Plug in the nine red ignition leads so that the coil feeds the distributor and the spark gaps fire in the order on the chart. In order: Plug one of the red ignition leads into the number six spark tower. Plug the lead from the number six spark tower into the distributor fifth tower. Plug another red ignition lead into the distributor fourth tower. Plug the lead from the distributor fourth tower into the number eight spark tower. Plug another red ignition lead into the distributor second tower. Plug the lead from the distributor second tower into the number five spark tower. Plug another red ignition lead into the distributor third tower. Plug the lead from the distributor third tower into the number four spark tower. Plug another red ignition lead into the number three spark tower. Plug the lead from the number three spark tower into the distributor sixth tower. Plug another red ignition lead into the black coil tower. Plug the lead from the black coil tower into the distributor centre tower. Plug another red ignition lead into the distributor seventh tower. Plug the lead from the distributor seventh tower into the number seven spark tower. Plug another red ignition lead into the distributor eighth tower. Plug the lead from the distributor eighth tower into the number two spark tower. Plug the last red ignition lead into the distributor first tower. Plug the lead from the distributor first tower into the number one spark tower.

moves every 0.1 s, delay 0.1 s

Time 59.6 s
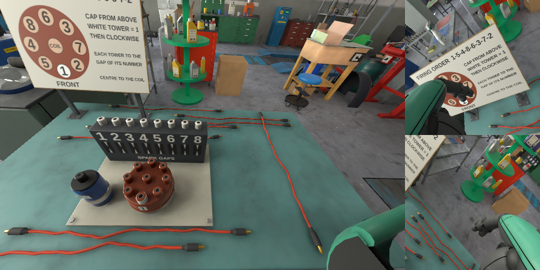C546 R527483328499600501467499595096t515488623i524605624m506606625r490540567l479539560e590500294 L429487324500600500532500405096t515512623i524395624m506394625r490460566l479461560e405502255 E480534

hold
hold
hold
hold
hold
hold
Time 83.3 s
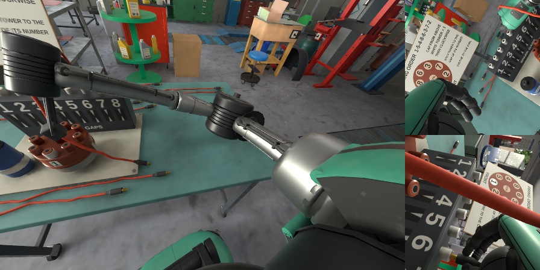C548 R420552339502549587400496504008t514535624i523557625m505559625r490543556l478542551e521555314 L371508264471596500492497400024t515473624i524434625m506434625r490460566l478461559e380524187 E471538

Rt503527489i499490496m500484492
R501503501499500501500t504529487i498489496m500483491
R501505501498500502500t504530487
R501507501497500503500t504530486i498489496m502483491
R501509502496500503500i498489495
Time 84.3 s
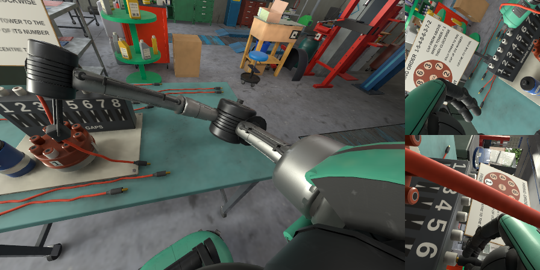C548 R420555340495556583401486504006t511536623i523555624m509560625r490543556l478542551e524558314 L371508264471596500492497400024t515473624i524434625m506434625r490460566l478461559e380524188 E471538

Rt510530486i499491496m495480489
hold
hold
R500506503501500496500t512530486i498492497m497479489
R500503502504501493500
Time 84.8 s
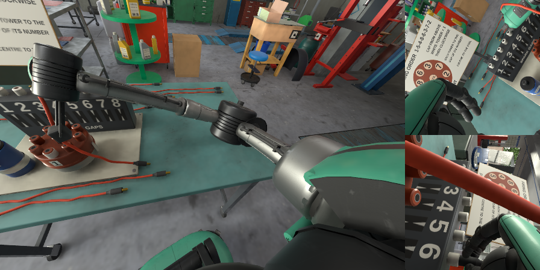C548 R420556340495556583401485504006t510536623i523554623m507560625r490543556l478542551e525559314 L371508264471596500492497400024t515473624i524434625m506434625r490460566l478461559e380524188 E471538

R499500502506501491500
R499499501506500492500
R499498501504500495500t511531485m496479488
hold
hold
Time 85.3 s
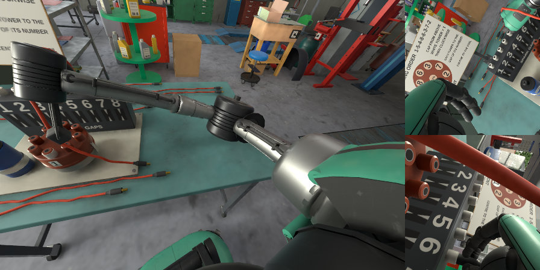C548 R420555339501550587400496503007t513535624i523555624m508559625r490543556l478542551e522556314 L371508264471596500492497400024t515473624i524434625m506434625r490460566l478461559e381524187 E471538

Rt510532485m498481489
E502499
E519489
Rm500482490 E548473
E579456
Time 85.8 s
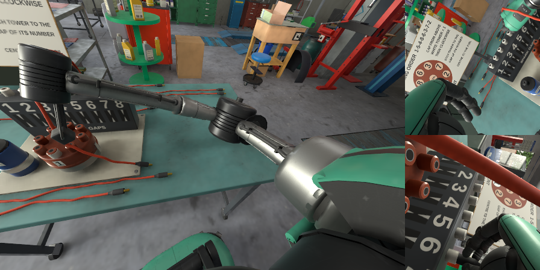C548 R422555340503550587400497505007t514535624i523555624m504558625r490543556l478542551e523556313 L372508266471596500491497400024t515473624i524434625m506434625r490460566l478461559e380524189 E472538

E597447
Rm495479488 E594448
E570462
hold
Rm498482489
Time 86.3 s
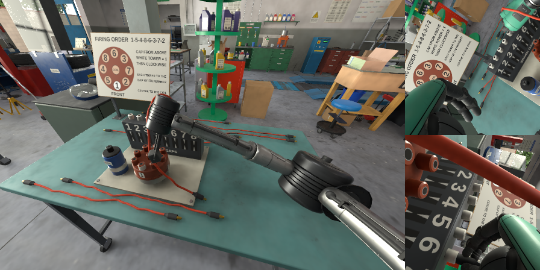C536 R475559360538549578411497546007t515535624i523555624m507558625r490543556l478542551e556560294 L399512313473596512451497413024t515473624i524434625m506434625r490460566l478461559e374529239 E497524

hold
hold
Rm495479487
hold
hold
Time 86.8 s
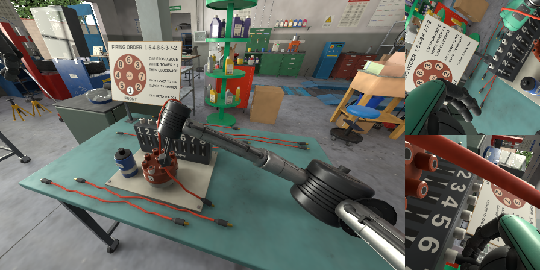C534 R483560361543549576414497551007t515535624i523555624m507558625r490543556l478542551e560561290 L404513318474596514446497416024t515473624i524434625m506434625r490460566l478461559e375529246 E500522

Rt509533484i499492497m500482490
Rm501484491
Rm503486493
Rt508532484m504488494
Rt506532485m500483491
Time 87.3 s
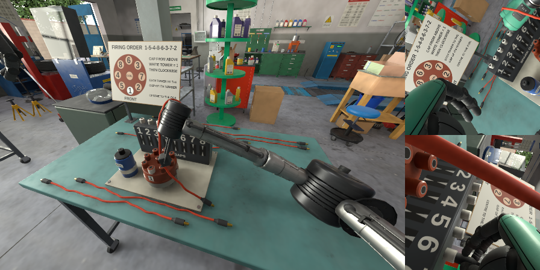C534 R483559361543549576414497551007t518535624i524556625m506558625r490543556l478542551e560561290 L404513318474596514446497416024t515473624i524434625m506434625r490460566l478461559e375529246 E500522

Rt505531485i498490496m498482489
hold
hold
Rt503531485i497491496m496480488
hold
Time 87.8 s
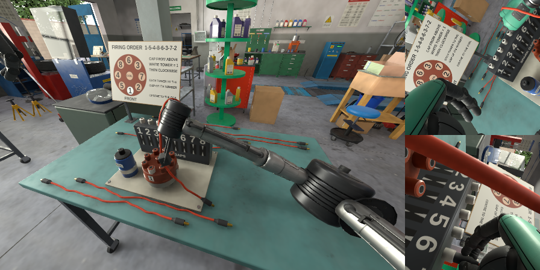C534 R483559361543549576414496551007t519535624i525556625m509558624r490543556l478542551e560561290 L404513318474596514446497416024t515473624i524434625m506434625r490460566l478461559e375529246 E500522

R500500501
R500499501m498482490
hold
hold
R500500500500500500500
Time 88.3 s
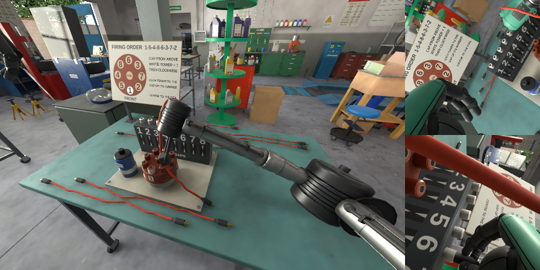C534 R483559361543549576414497551007t519535624i524556624m508558625r490543556l478542551e560561290 L404513318474596514446497416024t515473624i524434625m506434625r490460566l478461559e375529246 E500522

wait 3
Rt502531485i498491497m497481489
Rt501516494i499495498m498490495
Rt501500500i499500500m501500500
Rt500499500i500501500m501501500
Rt500499500i500502500m501502500
Rt500499500i500502500m500502500
Rt500498500i500503500m500502500
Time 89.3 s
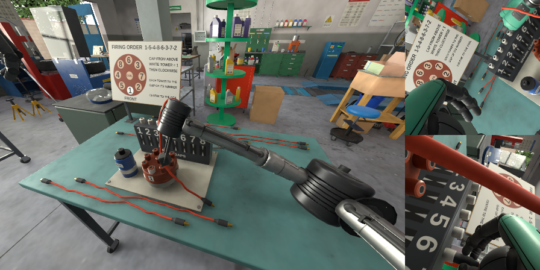C534 R483559361543549576414497551011t518533624i524558625m508560625r490543556l478542551e560561290 L404513318474596514446497416024t515473624i524434625m506434625r490460566l478461559e375529246 E500522

Rt499495500i500506501m499505500r500500503l500499503
Rt498495500m499504500r500499504
Rt497498500r500498507l501498506
hold
R497498495i499500500r500501503l500500503
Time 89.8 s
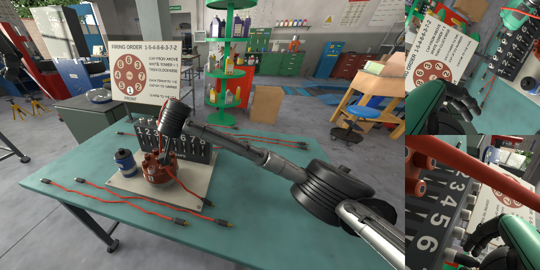C534 R483559361543549576414497551022t517528624i524564625m507565625r490541560l478540554e560561290 L404513318474596514446497416024t515473624i524434625m506434625r490460566l478461559e375529246 E500522

R492497486m499500500r500500502l500500502
R493496479r500500502l500500502
R501494478
R513494481t500499500i500502500m500501500
R524495485r500499501
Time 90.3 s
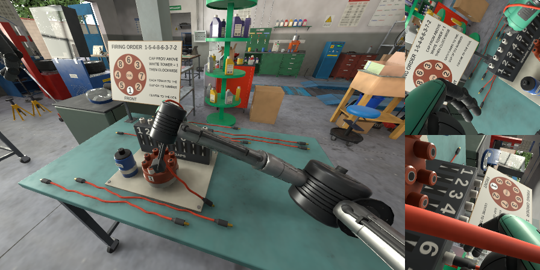C534 R481558355543549576414497551021t515529624i523564625m506565625r490541565l479539559e559561290 L404513318474596513446497416024t515473624i524434625m506434625r490460566l478461559e375529246 E500522

R537493486500500501500
R551489482499500502500t500499500
R559483478499500503500l500499501e554500484
R561479476498499504500
R561476475498499505500
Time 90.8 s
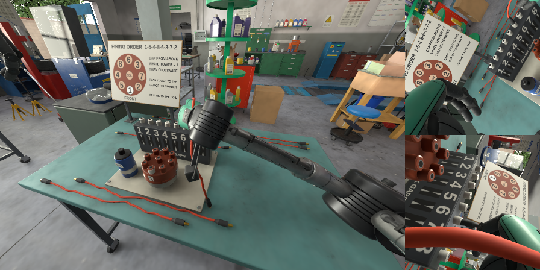C534 R502553345541551576414495550024t515528624i523566625m506566625r490540566l479539559e579563284 L404513318474596513446497416024t515473624i524434625m506434625r490460566l478461559e375529246 E500522

R561476476498499506500
R561478477497499506500
R562480478496499507500
R562482478496499508500
R562483479496499508500
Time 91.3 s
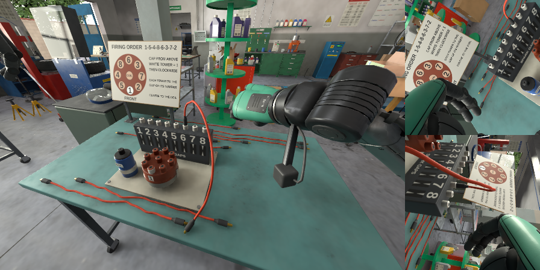C534 R534542332532558575413487548024t515527624i523566625m506566625r490540566l479539560e608560265 L404513318474596514446497416024t515473624i524434625m506434625r490460566l478461559e375529246 E500522

R554485481496499508500
R537488486497499506500
R524492491498499504500e511487463
R520494494498500503500e500515487
R521494494498500503500e494531499
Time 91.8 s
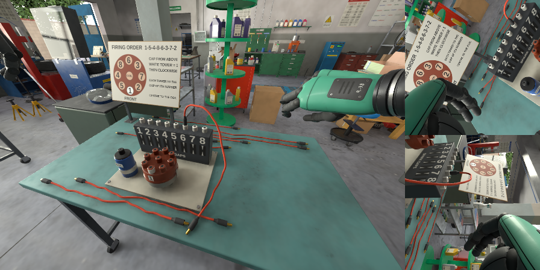C534 R556535323524564573413480546024t515527624i523566625m506566625r490540566l479539560e626547233 L404513318474596514446497416024t515473624i524434625m506434625r490460566l478461559e375529246 E500522

R523493493498500503500
R533491489498500504500
R548487483497499506500
R551486482497499507500
R540489486497499505500
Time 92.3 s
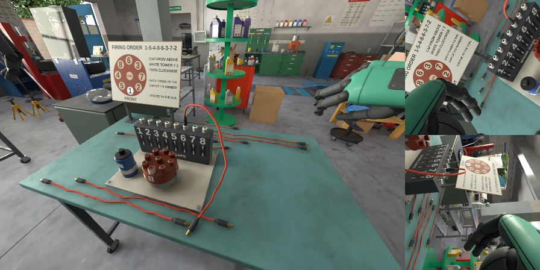C534 R570532318518567572414476545024t515527624i523566625m506566625r490540566l479539560e621566232 L404513318474596514446497416024t515473624i524434625m506434625r490460566l478461559e375529246 E500522

R524494492497500503500
R511498497498500501500
R503499500
hold
hold
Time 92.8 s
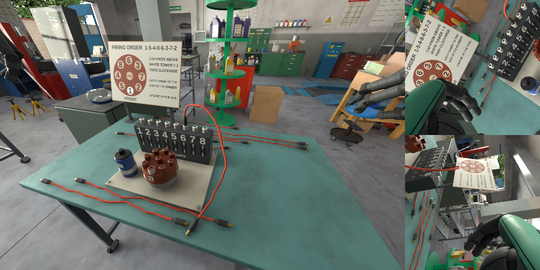C534 R584528312512571570415471544024t515527624i523566625m506566625r490540566l479539560e619570232 L404513318474596514446497416024t515473624i524434625m506434625r490460566l478461559e375529246 E500522

B496501500
B484505499
B469509499
B458512499
B456513499
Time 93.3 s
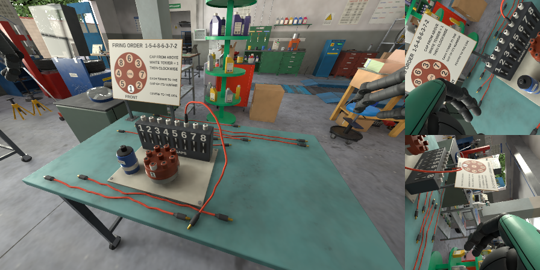C535 R584528312512572569415472545024t515527624i523566625m506566625r490540566l479539560e619570230 L404514318474596513446496416024t515473624i524434625m506434625r490460566l478461559e375529244 E500522

B462512498
B476507499
hold
hold
hold
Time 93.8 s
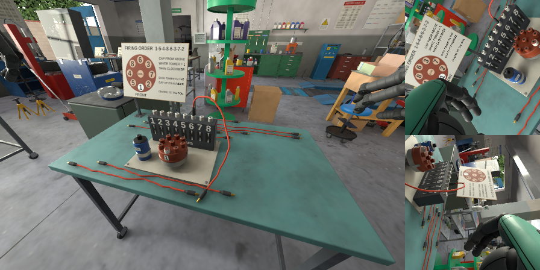C534 R584527313513571570415472544024t515527624i523566625m506566625r490540566l479539560e620570234 L404513318474596514446498416024t515473624i524434625m506434625r490460566l478461559e376530247 E500522

hold
hold
hold
hold
hold
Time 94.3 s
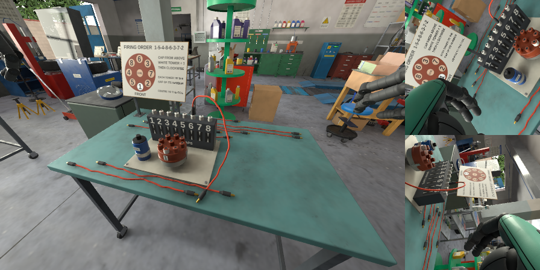C534 R584528313513571569415472545024t515527624i523566625m506566625r490540566l479539560e619570233 L404513318474596514446497416024t515473624i524434625m506434625r490460566l478461559e375529246 E500522

hold
hold
R491507501497499502500
R480517504493498504500
R469527510489496508500
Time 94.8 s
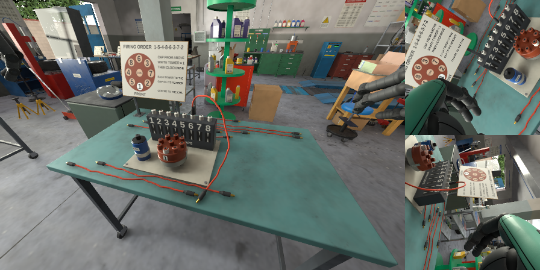C534 R583529313511572568415471545024t515527624i523566625m506566625r490540566l479539560e619570233 L404513318474596514446497416024t515473624i524434625m506434625r490460566l478461559e375529246 E500522

R461534515485495511500
R456537515483495513500
R454536513483496513500
R453535511484497512500
R451535509485497511500
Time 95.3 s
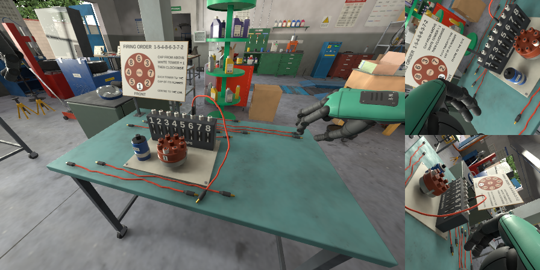C534 R562547319492588547417468546024t515527624i523566625m506566625r490540566l479539560e620567235 L404513318474596514446497416024t515473624i524434625m506434625r490460566l478461559e375529246 E500522

R450535506485498510500e490508523
R450534504485499509500e483517527
R449534502485500508500
R449535501485500506500
R450537499485501504500
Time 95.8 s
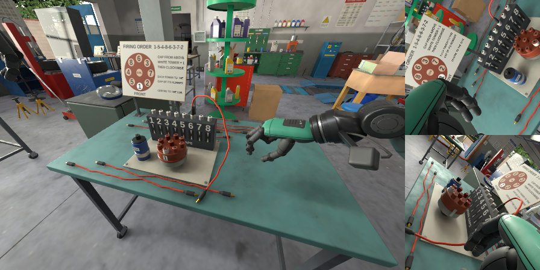C534 R538564321477595522421469553024t515527624i523566625m506566625r490540566l479539560e614571247 L404513318474596514446497416024t515473624i524434625m506434625r490460566l478461559e375529246 E500522

R452538498485502503500
R457542496485503500500
R463545494486503498500
R475538494489503497500
R488527495493503498500
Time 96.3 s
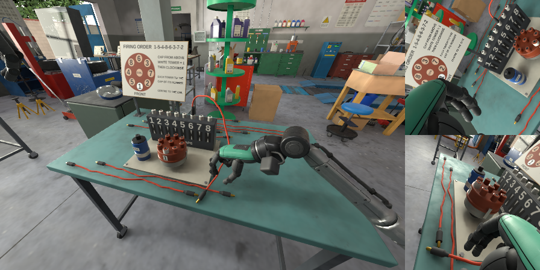C534 R512588319474596493424484563024t515527624i523566625m506566625r490540566l479539560e601581257 L404513318474596514446497416024t515473624i524434625m506434625r490460566l478461559e375529246 E500522

R496514497497502499500
hold
hold
hold
hold
R497500499506500497500
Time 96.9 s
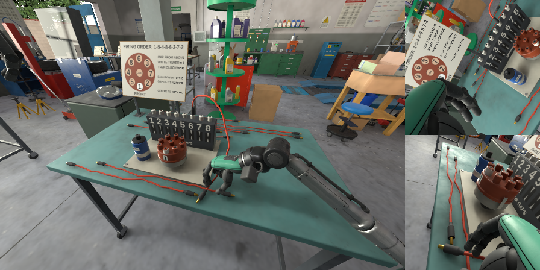C534 R508595317475596487426490566024t515527624i523566625m506566625r490540566l479539560e598583257 L404513318474596514446497416024t515473624i524434625m506434625r490460566l478461559e375529246 E500522

R493500498512499495500
R491500497515499495500
R491501497515500495500
R491501497515500494500
R491501498515499494500
